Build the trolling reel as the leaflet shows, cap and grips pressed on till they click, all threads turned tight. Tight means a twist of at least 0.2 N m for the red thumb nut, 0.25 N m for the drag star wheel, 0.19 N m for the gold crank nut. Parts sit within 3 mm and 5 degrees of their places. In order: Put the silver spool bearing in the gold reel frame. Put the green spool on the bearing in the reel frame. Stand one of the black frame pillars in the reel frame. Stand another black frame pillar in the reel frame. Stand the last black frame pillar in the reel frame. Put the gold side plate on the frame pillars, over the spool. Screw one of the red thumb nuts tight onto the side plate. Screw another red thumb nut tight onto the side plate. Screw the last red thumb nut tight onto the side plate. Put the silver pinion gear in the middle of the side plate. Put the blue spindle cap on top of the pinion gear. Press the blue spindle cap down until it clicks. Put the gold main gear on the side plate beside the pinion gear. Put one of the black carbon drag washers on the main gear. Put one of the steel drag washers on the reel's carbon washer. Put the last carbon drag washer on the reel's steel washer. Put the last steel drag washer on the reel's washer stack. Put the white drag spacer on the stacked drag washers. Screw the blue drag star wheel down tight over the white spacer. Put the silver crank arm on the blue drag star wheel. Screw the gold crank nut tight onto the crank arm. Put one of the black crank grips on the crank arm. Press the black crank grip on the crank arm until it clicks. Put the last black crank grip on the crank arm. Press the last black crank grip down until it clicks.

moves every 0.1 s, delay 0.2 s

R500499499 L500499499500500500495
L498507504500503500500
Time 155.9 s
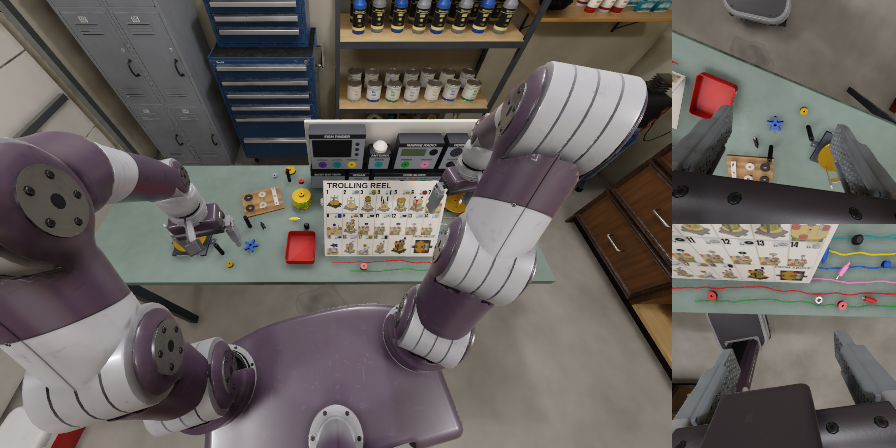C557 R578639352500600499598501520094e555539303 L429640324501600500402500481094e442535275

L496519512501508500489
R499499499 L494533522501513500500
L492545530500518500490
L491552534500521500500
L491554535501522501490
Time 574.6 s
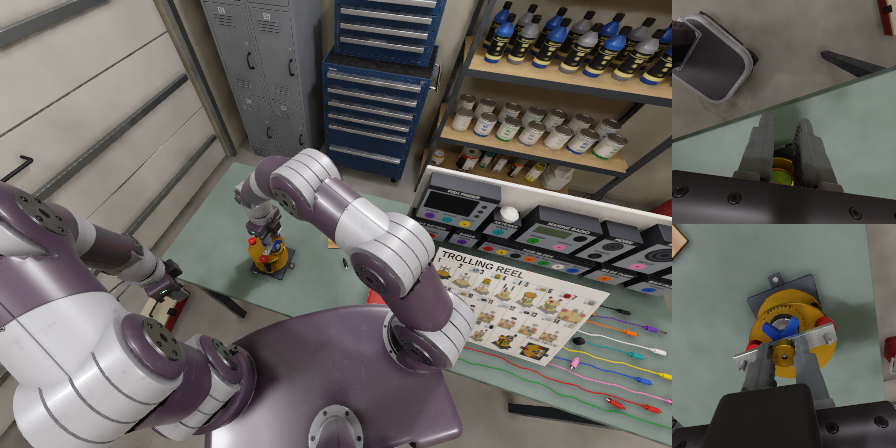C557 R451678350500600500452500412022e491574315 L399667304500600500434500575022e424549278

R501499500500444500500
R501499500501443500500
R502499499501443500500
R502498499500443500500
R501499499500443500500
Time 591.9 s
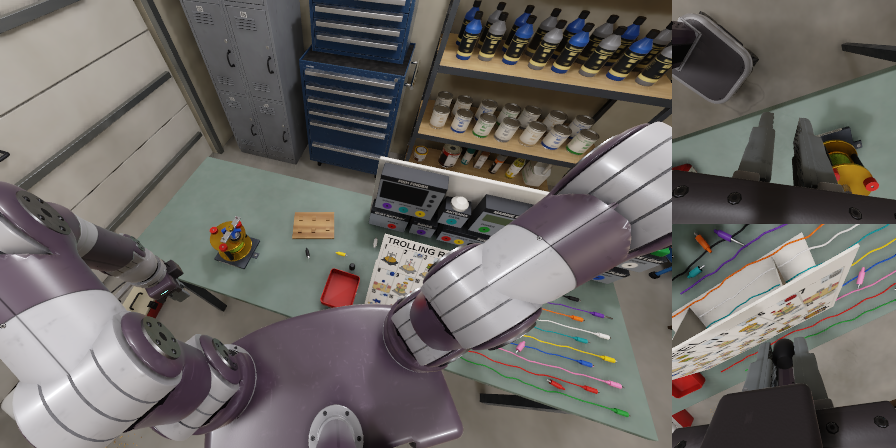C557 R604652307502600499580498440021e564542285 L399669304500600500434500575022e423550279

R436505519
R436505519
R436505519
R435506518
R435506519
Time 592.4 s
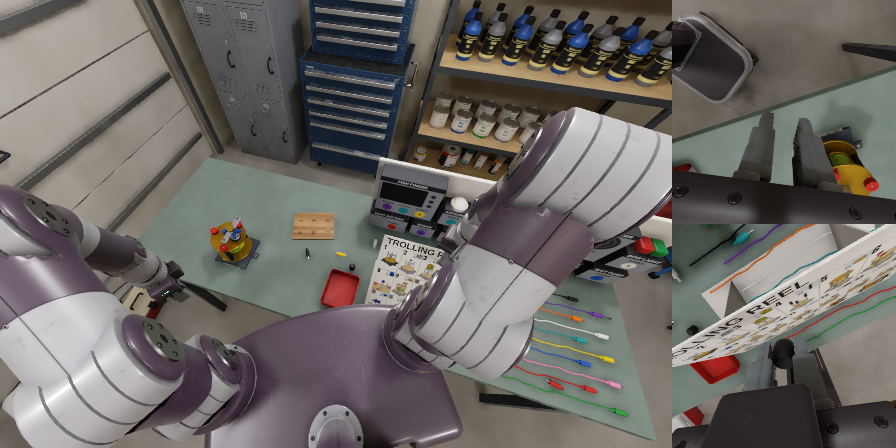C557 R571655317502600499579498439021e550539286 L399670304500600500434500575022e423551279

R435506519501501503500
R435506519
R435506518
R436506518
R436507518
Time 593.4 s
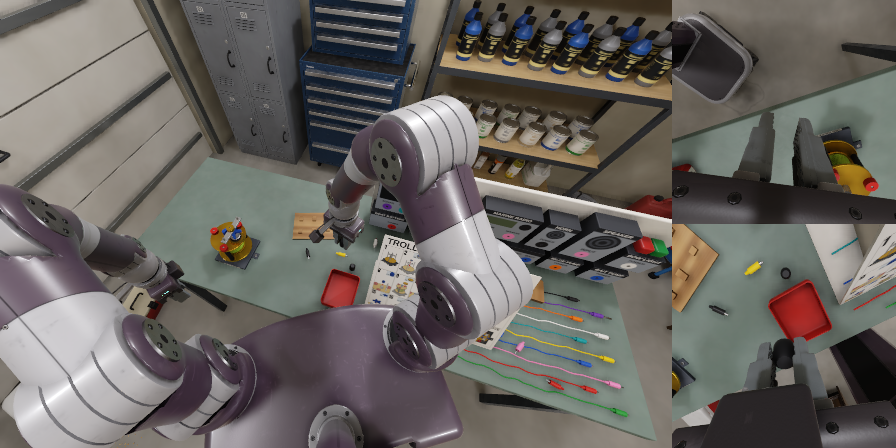C557 R504663338502600500579498438021e522547304 L399670304500600500434500575022e423551279

R436506518
R444505516
R455504513
R471503508501500502500
R488501503
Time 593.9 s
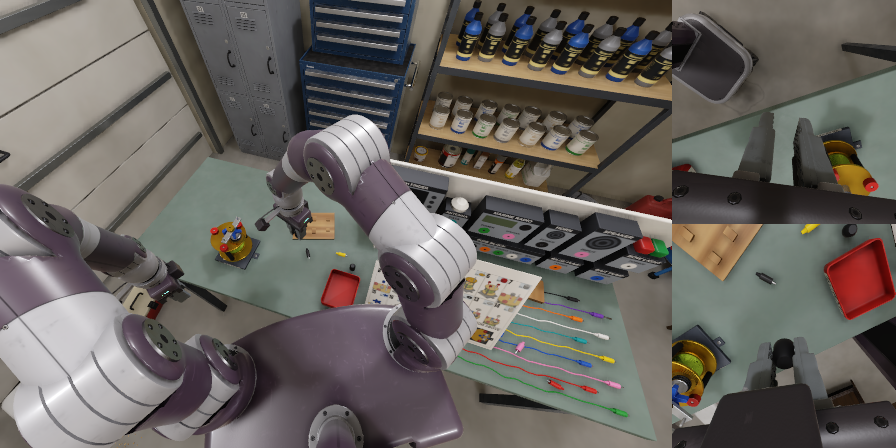C557 R472666348502600499578498437021e504559312 L399670304500600500434500575022e424551278

R498499500
hold
hold
hold
hold
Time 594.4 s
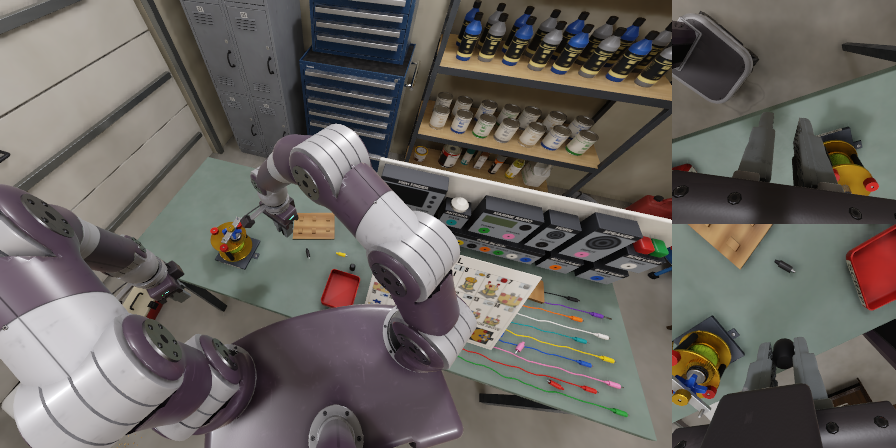C557 R464667351500600500578500437021e500563314 L399670304500600500434500575022e424551278

R502500499
hold
hold
hold
hold
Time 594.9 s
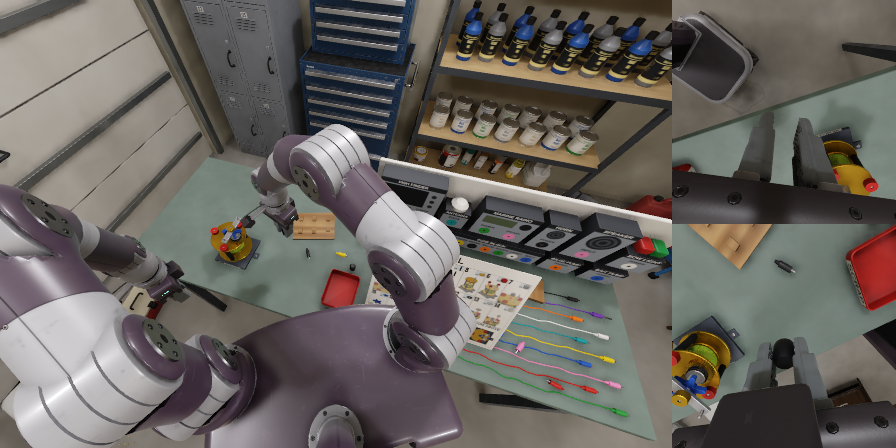C557 R464667350500600500578500437021e500563314 L399670304500600500434500575022e424551278

hold
B502507500
B504518500
B507531500
B510542500
B512551499
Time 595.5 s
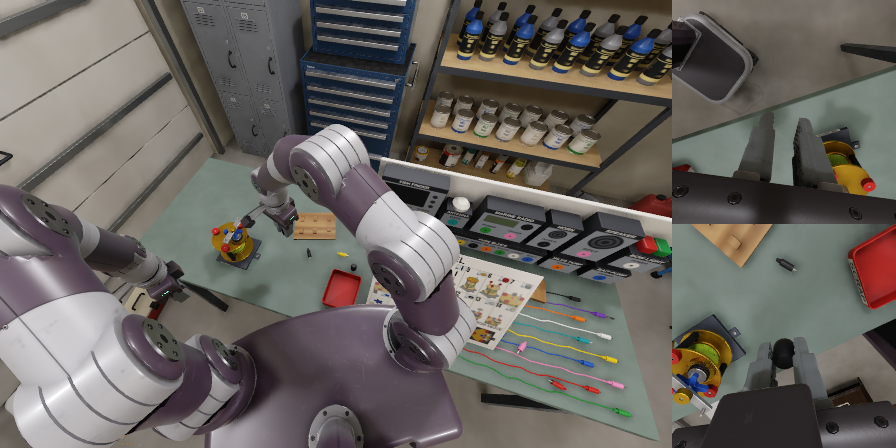C557 R463667351500600500578500437021e497563314 L398669304499600500434500575022e421551279

B512556499
B513557500
B513555500
B511549500
B509541500
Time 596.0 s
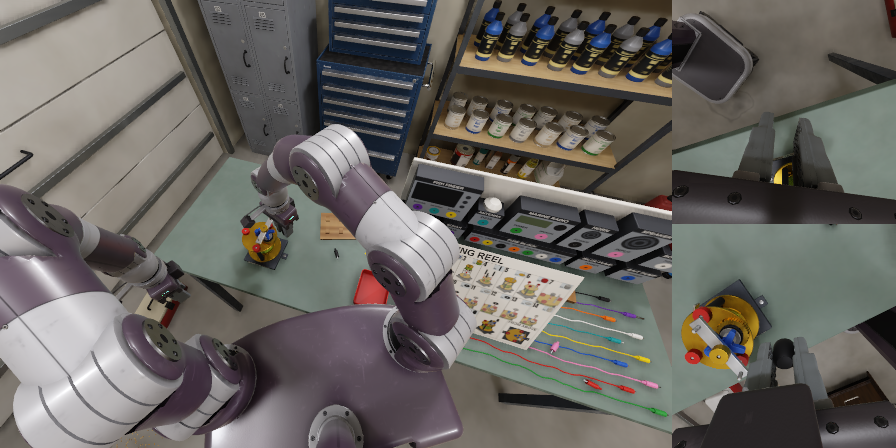C557 R464667351500600500578500437021e501563314 L400670304500600500434500575022e424551279

B507530500
B504518499
hold
hold
hold
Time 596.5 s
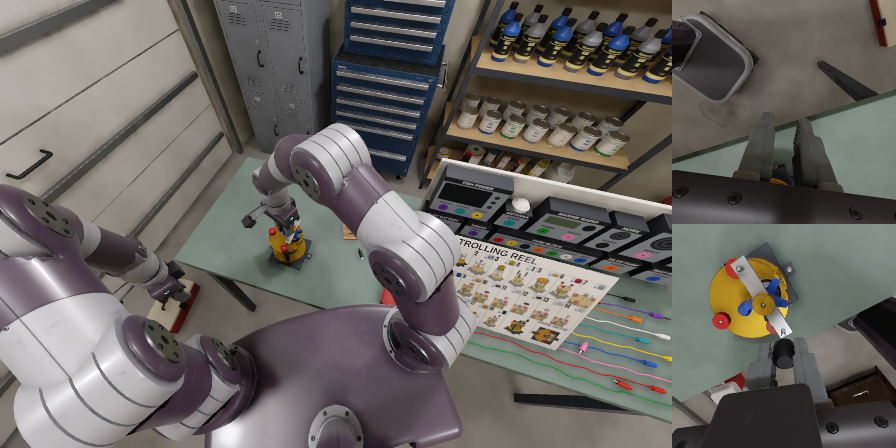C557 R466667350501600500578499437021e503563314 L401670304501600500434500575022e427551278

hold
hold
hold
hold
hold
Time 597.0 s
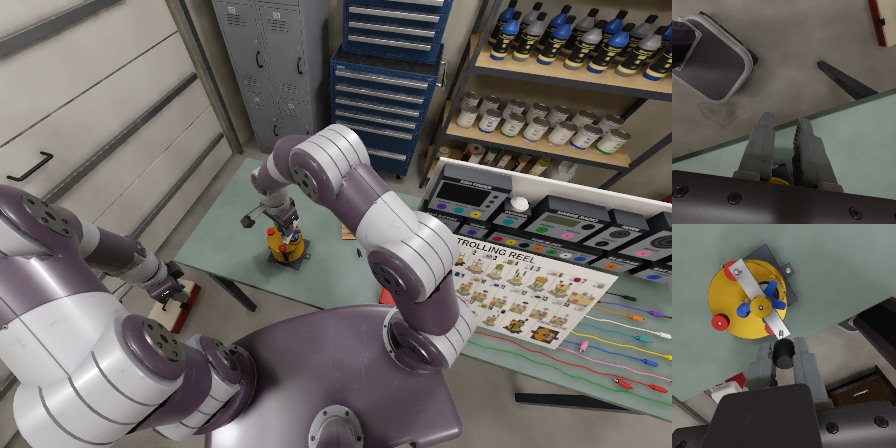C557 R464667351500600500578500437021e499563314 L399670304500600500434500575022e423551279

hold
R501504499 Le503503497
R498509499
R498507498
hold
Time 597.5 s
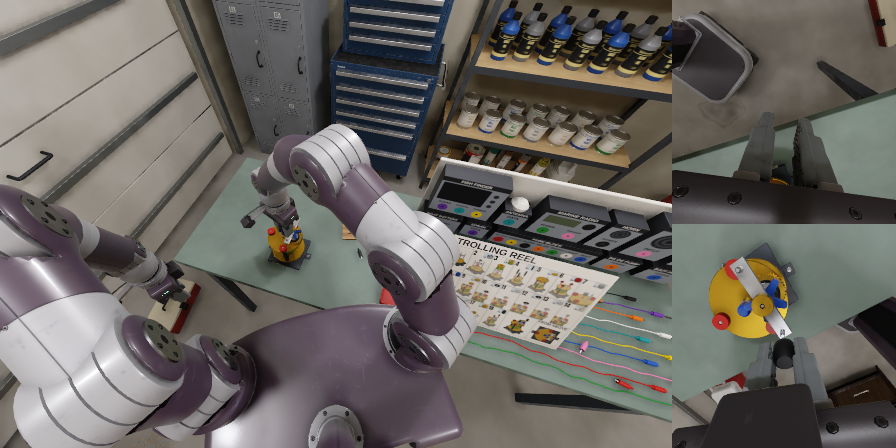C557 R464667351500600500578500437021e499563314 L399669304500600500434500575022e424551278

R502500499
hold
hold
hold
R500503500
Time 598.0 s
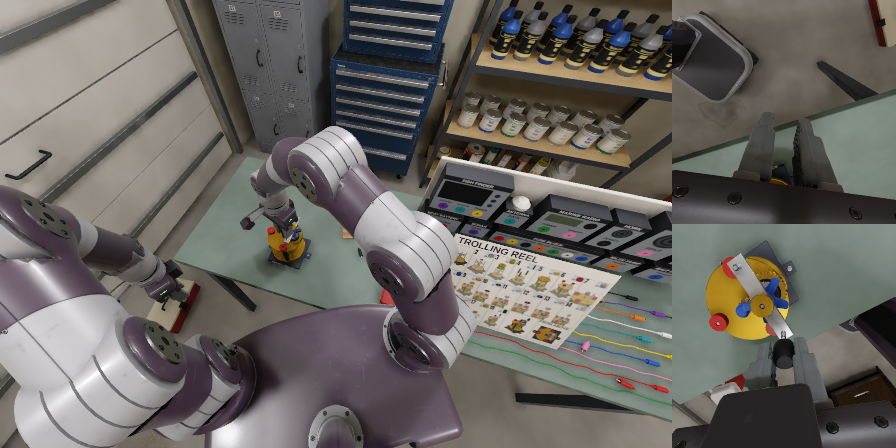C557 R463669350500600500578500437021e499564314 L399668304500600500434500575022e425550278

R499508499
R500511499
R501512499
R502511499
R502509499
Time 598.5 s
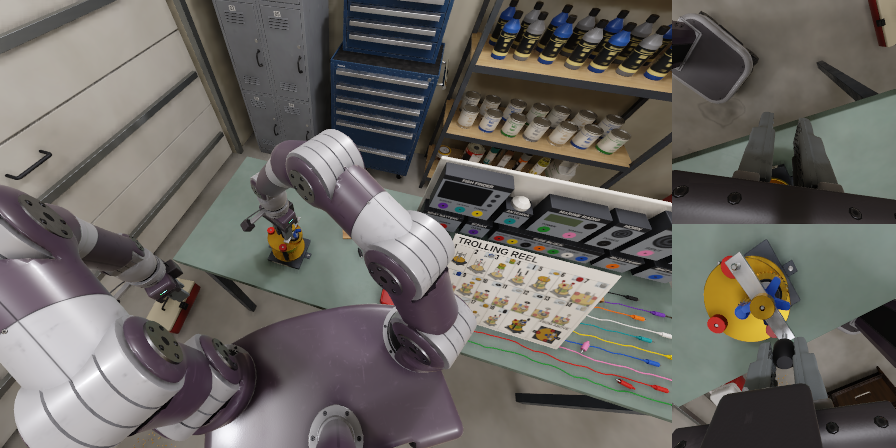C557 R463672350500600500578500437021e498566315 L399668304500600500434500575022e425550278

R501506499
hold
hold
R501500499500500501510
hold
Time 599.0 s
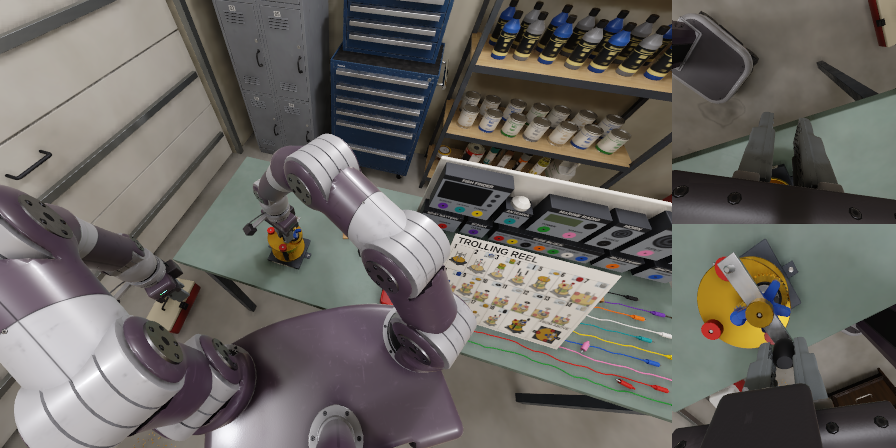C557 R463676350500600500578500437021e497568316 L399668304500600500434500575022e424550278

hold
hold
R502497500
R502488500
R501481499
